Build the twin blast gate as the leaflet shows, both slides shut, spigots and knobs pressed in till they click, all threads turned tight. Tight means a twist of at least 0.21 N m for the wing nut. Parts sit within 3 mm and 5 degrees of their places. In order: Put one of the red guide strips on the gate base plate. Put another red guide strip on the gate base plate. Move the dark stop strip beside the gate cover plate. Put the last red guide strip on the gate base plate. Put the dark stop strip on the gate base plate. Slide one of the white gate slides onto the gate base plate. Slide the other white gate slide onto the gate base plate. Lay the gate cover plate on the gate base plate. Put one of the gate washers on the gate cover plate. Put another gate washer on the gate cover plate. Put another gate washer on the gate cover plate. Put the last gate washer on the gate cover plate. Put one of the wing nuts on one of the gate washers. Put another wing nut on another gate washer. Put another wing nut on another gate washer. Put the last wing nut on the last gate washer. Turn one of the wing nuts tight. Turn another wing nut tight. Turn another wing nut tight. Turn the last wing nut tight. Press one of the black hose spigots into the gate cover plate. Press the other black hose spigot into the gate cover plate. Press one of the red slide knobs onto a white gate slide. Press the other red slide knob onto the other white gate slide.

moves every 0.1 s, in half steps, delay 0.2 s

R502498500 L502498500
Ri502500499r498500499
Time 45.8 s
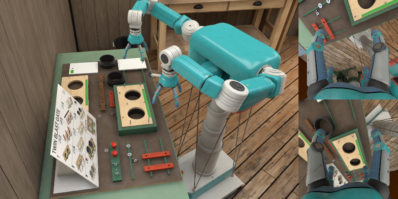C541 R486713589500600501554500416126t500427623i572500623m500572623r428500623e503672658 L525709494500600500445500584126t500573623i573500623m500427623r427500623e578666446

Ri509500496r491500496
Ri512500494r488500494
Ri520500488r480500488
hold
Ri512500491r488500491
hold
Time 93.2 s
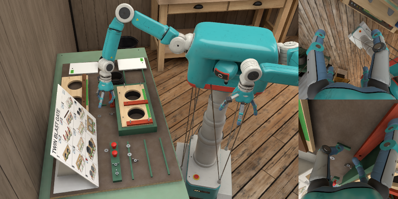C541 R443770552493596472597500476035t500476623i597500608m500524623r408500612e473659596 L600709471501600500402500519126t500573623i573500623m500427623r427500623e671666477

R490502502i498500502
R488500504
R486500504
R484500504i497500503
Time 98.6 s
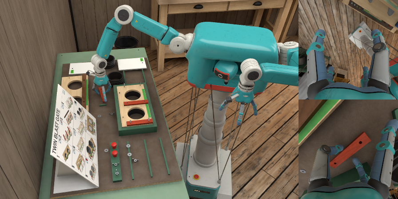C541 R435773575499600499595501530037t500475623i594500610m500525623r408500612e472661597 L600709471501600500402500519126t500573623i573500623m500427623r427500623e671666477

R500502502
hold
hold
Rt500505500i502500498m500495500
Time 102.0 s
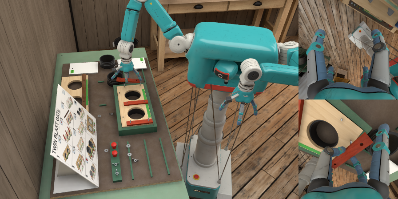C541 R474752580500600500499500600022t500482623i585500617m500517623r423500621e494636607 L600709471501600500402501519126t500573623i573500623m500427623r427500623e671666477

R512508502500490498500
hold
hold
hold
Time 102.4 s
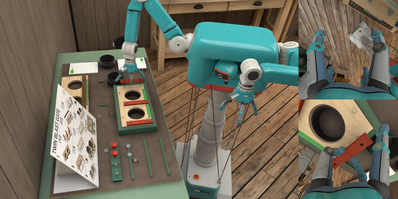C541 R479754581500600500485500599022t500482623i585500617m500517623r423500621e494635606 L600709471501600500402501519126t500573623i573500623m500427623r427500623e671666477

R500498502
R498500502500500496500
R498500500502500492500
R498500500502502492500
R500502500502502494500
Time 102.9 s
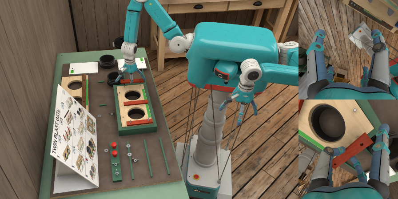C541 R479754581503600500485500599022t500482623i585500617m500517623r423500621e494636606 L600709471501600500402500519126t500573623i573500623m500427623r427500623e671666477

R502504500
R500504500
R500506502
R500508502
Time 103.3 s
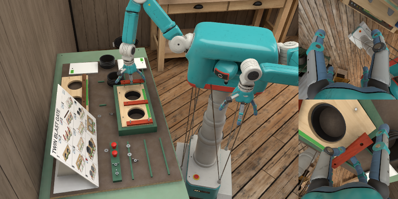C541 R479755581506600502486499599022t500482623i585500617m500517623r423500621e492637607 L600709471501600500402500519126t500573623i573500623m500427623r427500623e671666477

R500508502
R500508500
R500508500
R500508502
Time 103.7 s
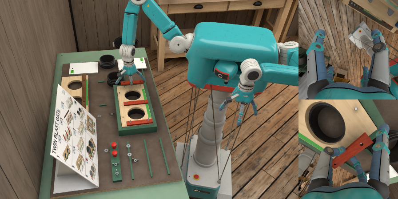C541 R479758581506600502486499599022t500482623i585500617m500517623r423500621e490639606 L600709471501600500402500519126t500573623i573500623m500427623r427500623e671666477

R500508502
R500510500
R500510500
R500508502
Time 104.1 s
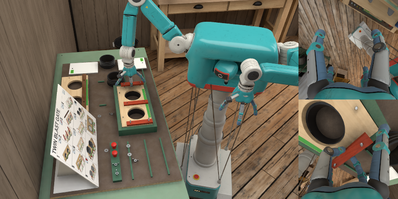C541 R478760581506600502486499599022t500482623i585500617m500517623r423500621e488640605 L600709471501600500402500519126t500573623i573500623m500427623r427500623e671666477

R500508502
R500508500
R500508500m500489495
R500506500
